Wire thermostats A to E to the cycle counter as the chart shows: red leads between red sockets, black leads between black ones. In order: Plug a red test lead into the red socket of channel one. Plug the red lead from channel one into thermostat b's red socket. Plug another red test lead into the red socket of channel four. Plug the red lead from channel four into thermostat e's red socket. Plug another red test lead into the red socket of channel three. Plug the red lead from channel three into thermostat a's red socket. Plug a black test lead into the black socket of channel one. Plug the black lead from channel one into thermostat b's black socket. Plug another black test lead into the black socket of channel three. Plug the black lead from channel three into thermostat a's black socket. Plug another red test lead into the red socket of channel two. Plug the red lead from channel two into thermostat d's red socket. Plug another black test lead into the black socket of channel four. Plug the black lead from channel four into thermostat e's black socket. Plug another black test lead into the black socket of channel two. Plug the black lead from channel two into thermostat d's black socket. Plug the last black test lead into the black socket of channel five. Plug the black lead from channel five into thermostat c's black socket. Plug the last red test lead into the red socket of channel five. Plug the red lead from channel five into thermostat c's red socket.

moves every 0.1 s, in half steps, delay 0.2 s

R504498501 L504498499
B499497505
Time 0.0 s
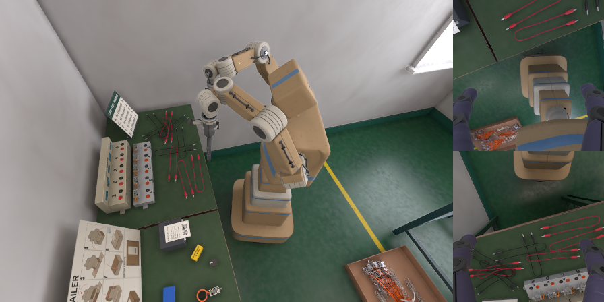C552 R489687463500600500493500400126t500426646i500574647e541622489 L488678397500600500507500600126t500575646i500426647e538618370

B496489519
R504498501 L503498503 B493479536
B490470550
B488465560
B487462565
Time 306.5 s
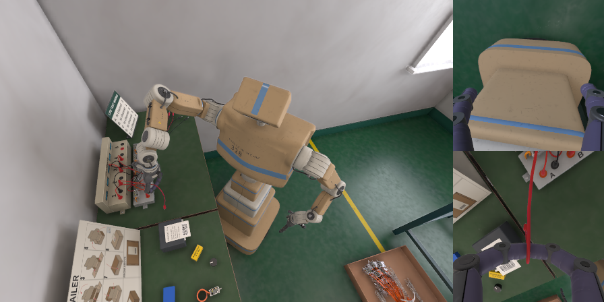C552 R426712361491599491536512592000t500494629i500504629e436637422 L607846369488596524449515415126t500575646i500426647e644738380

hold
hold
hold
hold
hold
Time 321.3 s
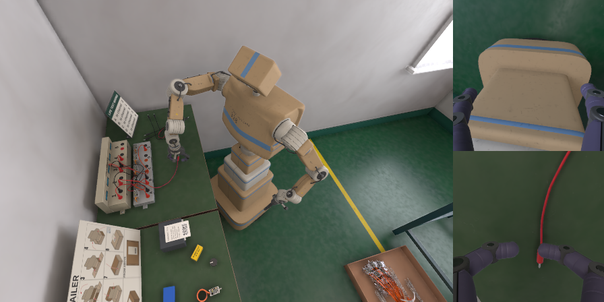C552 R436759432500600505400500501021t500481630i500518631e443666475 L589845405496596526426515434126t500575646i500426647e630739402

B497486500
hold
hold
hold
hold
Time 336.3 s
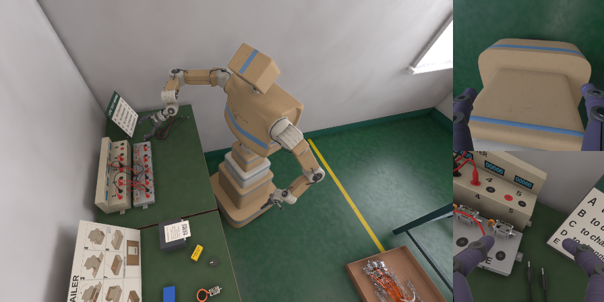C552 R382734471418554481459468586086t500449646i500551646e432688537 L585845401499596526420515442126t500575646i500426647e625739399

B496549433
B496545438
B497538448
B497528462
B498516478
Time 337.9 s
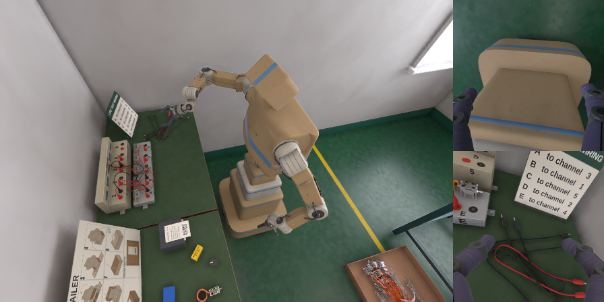C552 R406734493416554506486468594086t500449646i500551646e476688542 L579846367507596526406515469126t500575646i500426647e615739350

R490494543498492468500e512468527
R490494543497490465500e510462522
R491494541497490465500e505462510
R492494537495492465500e499464496
R492496535494492466500e496466488
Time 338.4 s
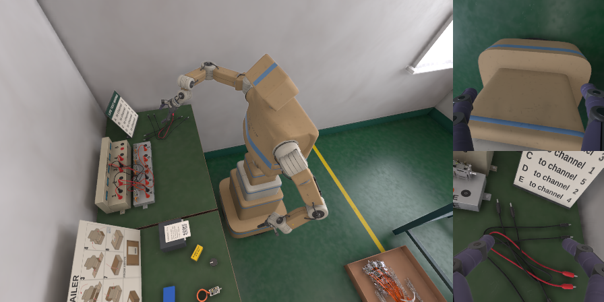C552 R403733503431572501473474593086t500449646i500551646e478681548 L579846367507596526406515469126t500575646i500426647e615739350

R495498534492492466500e489464475
R497500528492494466500e482462458
R499500523494494468500e482456448
R501498517494496473500e485448442
R501496515496498480500e490458448
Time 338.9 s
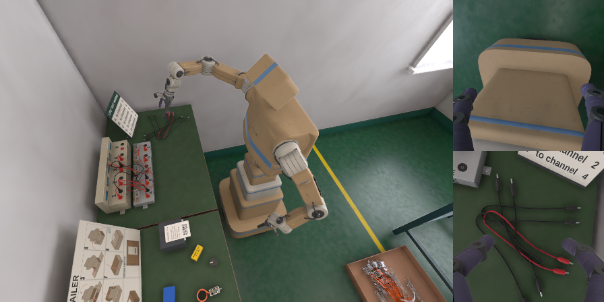C552 R401734512458590492460490591086t500449646i500551646e477671543 L579846367507596526406515469126t500575646i500426647e615739350

R501492511497498489500e492474460
R502494507498498493500e496488475
hold
hold
hold
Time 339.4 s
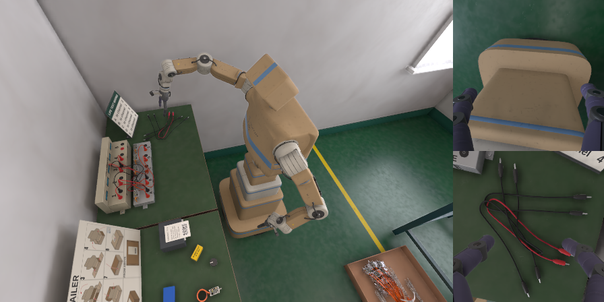C552 R401734515473595487457500590086t500449646i500551646e474662532 L579846367507596526406515469126t500575646i500426647e615739350

hold
hold
R504498495
hold
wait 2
R522510499503494497500t500510496i500489494
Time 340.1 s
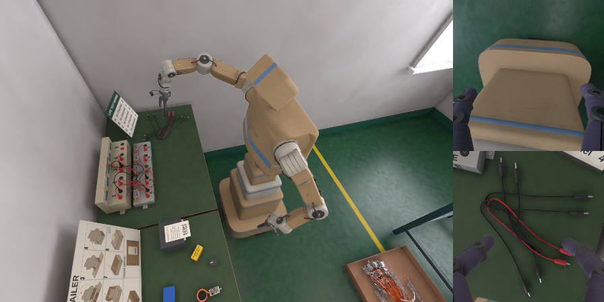C552 R401734515473596487457500590086t500449646i500551646e474662532 L579846367507596526406515469126t500575646i500426647e615739350

R540522494509488492500t500514491i500487493
R558532492512482489500t500512491i500486488
R571538490513476485500t500510490i500487488
R575538489514474484500t500510492i500489492
R577538490514474484500i500490496
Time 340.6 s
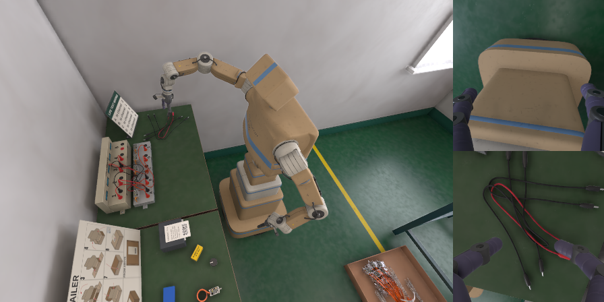C552 R409739513479597491449497586060t500462639i500538639e475662535 L579846367507596526406515469126t500575646i500426647e615739350

R577536490512474483500t500504497i500490499
R577538490513476481500t500502499i500494500e499496496
R568540491510478482500t500503499i500494499
R555538493507480485500t500506500i500496500
R537536495504486489500t500506500
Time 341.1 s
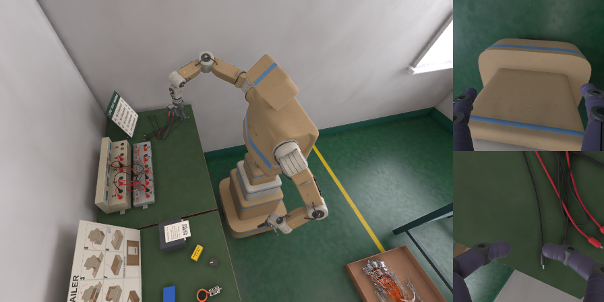C552 R430750511495600500430497571034t500472630i500522631e476663538 L579846367507596526406515469126t500575646i500426647e615739350

R518530497502494494500
R507516498501498498500t500503500
Rt500498500e498496493
Rt500500499i500496498
Rt500502500i500500499
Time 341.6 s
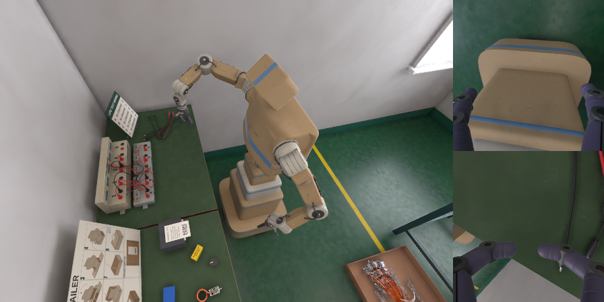C552 R438759510503600504422500563024t500478630i500518631e475666536 L579846367507596526406515469126t500575646i500426647e615739350

Rt500503499i500498499 B500499500
Rt500503500i500502501 B499490500
Rt500501500 B498475501
B498462502
B498459503
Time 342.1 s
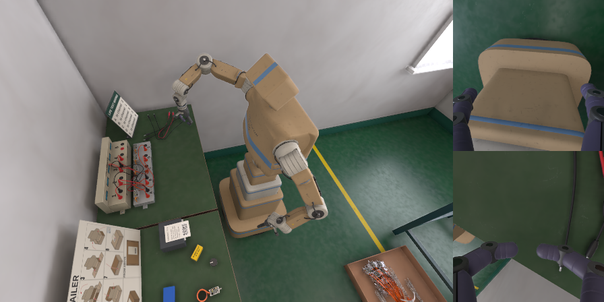C552 R438759510503600504422500563020t500480630i500517630e474665537 L579846368506596526406515469126t500575646i500426647e615738352

B498464502
B499478501
hold
hold
hold
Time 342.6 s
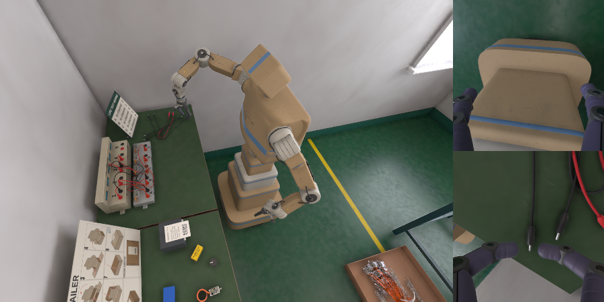C552 R433760529503600503422500563021t500481630i500518631e470665554 L576845387506596525406515468126t500575646i500426647e612739370

hold
hold
hold
hold
hold
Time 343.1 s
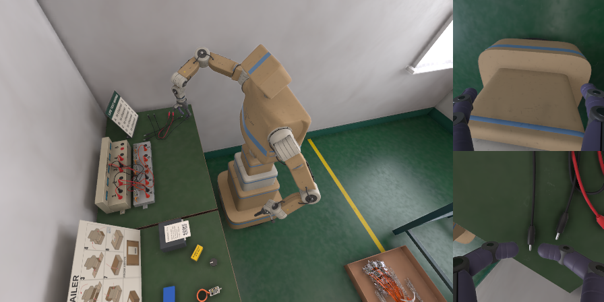C552 R434759528503600504422500563021t500481630i500518631e470665554 L576846386506596526406515468126t500575646i500426647e612738370

R504518506500502500500
R505538510500504500500
R504544508500504500500
R503534503
R502524501
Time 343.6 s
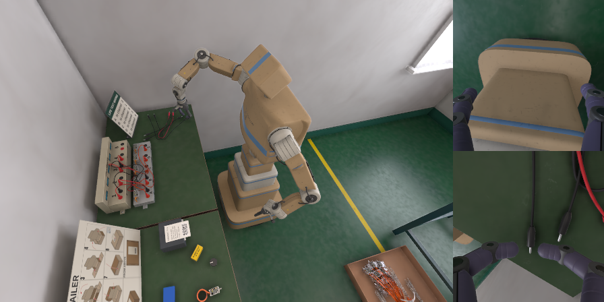C552 R434763529503600504423500564021t500481630i500518631e470668555 L576846386506596526406515468126t500575646i500426647e612738370

R502516501
R504510499
R505506497
R505504497
R503504499
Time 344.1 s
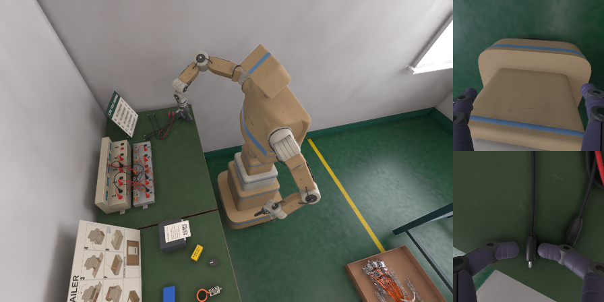C552 R434771529504600504423500564021t500481630i500518631e469672554 L576846386506596526406515468126t500575646i500426647e612738370

R502502501
hold
hold
Rt500502501i500498501
R502502501t500505500i500496500
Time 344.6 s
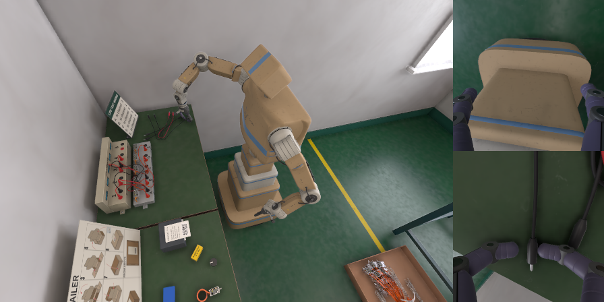C552 R435771529503600504423500564021t500481630i500518630e469672554 L576846386506596526406515468126t500575646i500426647e612738370

hold
Ri500495500
Rt500503501
Ri500496501
Rt500503501i500496501
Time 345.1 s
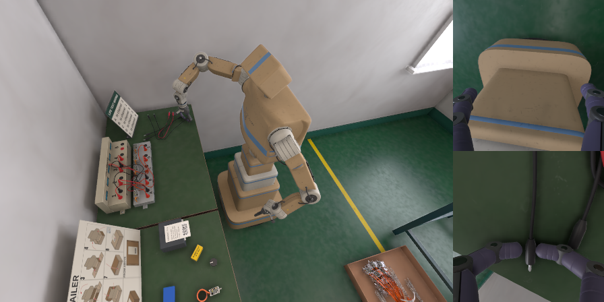C552 R434772529503600504423500564014t500485629i500515630e469672554 L576846386506596526406515468126t500575646i500426647e612739370

Rt500503500i500495500
Rt500499500i500499500
Rt500501499i500497498
Rt500503498i500494497
R504502501t500504498i500493497
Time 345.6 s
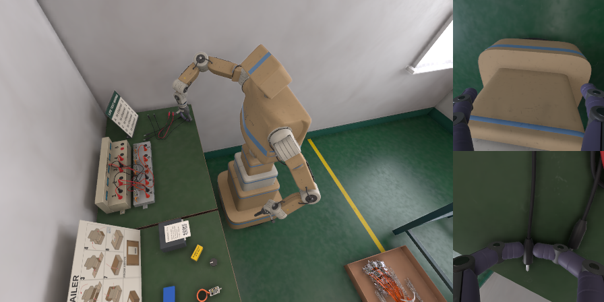C552 R434771529503600504423500564009t500487630i500512631e469672554 L576846386506596526406515468126t500575646i500426647e612739370

hold
Rt500504498i500493497
hold
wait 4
R504494501
R504486501
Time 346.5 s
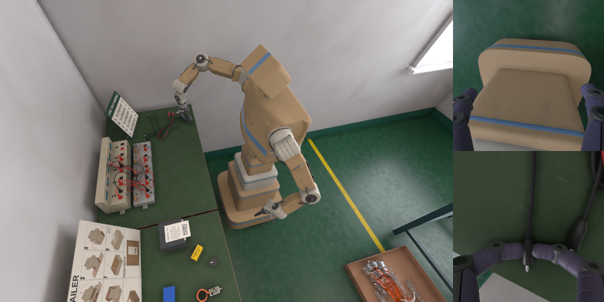C552 R434772529503600504423500564007t500488629i500511629e469672554 L576846386506596526406515468126t500575646i500426647e612738370

R499460496499500504500
R494434492497502508500
R492426487495504509500
R489432484495504509500
R491456489
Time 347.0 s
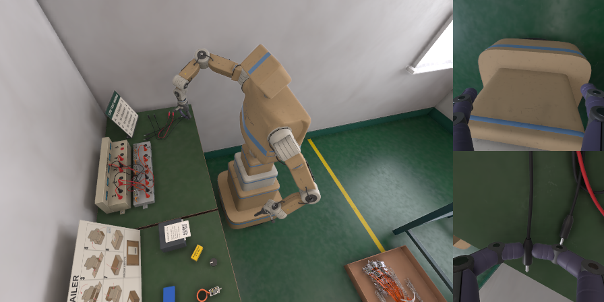C552 R433762528500600502424498565007t500487629i500511630e470668556 L576846386506596526406515468126t500575646i500426647e612738370

R496480494499500502500
hold
hold
R504498501
hold
R501492498t500507497i500489494
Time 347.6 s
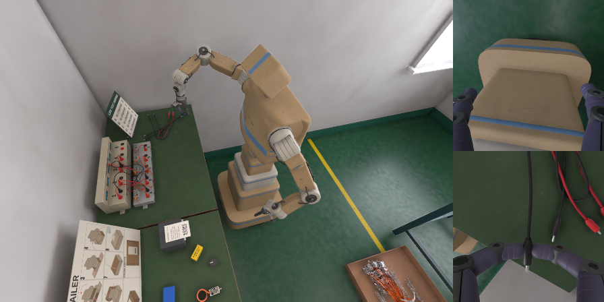C552 R432755525496600501425497566007t500487629i500511630e472663557 L576846386506596526406515468126t500575646i500426647e612738370

R494472492499502504500t500512494i500482489
R487450481495502509500t500514492i500478485
R480428472494504513500t500514491
R475416467494504513500i500478485
R473412466494504513500
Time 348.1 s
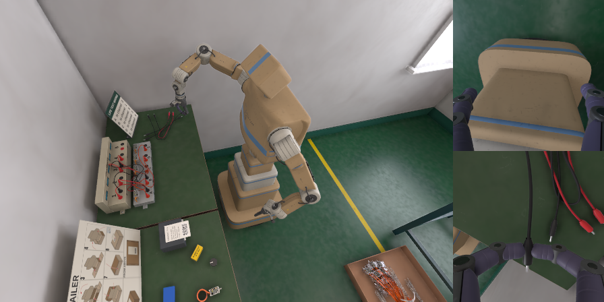C552 R430749523493600499426495567005t500489629i500510629e473661558 L576846386506596526406515468126t500575646i500426647e612738370

R473410466493504515500
R472408463492504516500e515452480
R473408466493504515500e519446475
R473408466491506514500e517454474
R475408467491506514500
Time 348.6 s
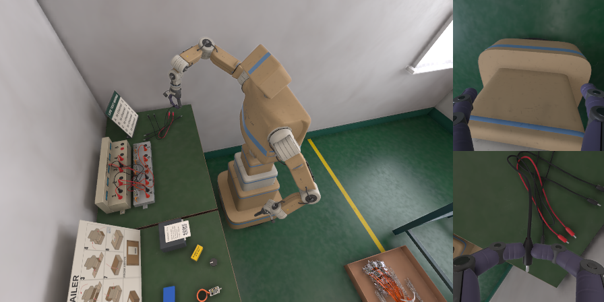C552 R422726514480598493429490570005t500489629i500510629e476650554 L576846386506596526406515468126t500575646i500426647e612739370

R477410469491504514500
R477406469491504514500
R477406469492504516500e521458467
R478406472492504516500e524458466
R479404474491504516500e522466465
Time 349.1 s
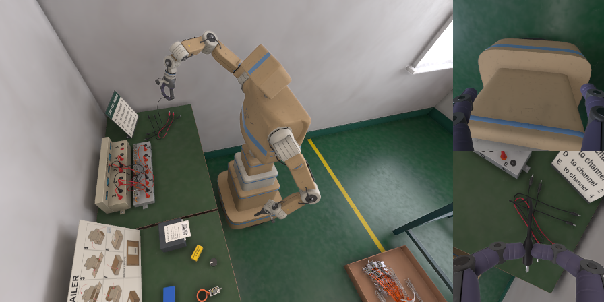C552 R414701505467594487434487574005t500489629i500510629e480639547 L576846386506596526406515468126t500575646i500426647e612739370

R479404474491504516500e518472464
R480404477491504516500
R484402478491504516500
R487402481489504515500
R489400484488504517500
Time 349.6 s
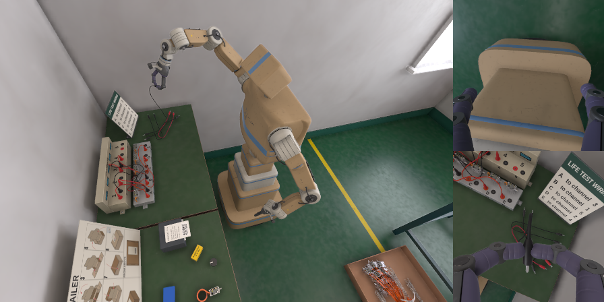C552 R408676497454586481439484578005t500489629i500510629e486629537 L576846386506596526406515468126t500575646i500426647e611738370

R492400487487506519500
R498404493487506519500
R506412500487504519500
R513428506488504517500
R515448511491504514500
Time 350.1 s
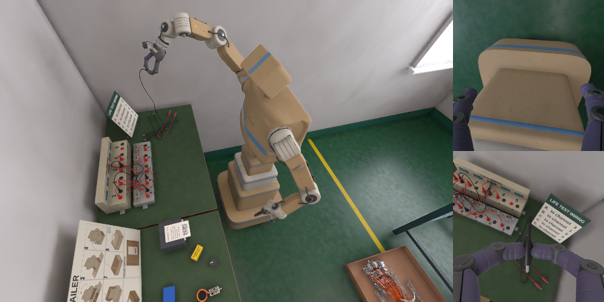C552 R404649492440576474445484582005t500489629i500510629e492623528 L576846386506596526406515468126t500575646i500426647e611738370

R515468511492502510500
R510484508
hold
hold
hold
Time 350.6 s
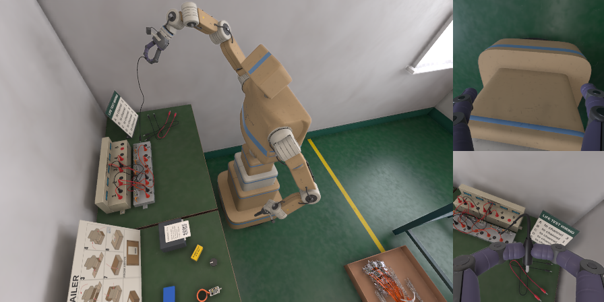C552 R407637494431566470449485584005t500489629i500510629e497620535 L576846386506596526406515468126t500575646i500426647e611738370

hold
R503498505
hold
hold
hold
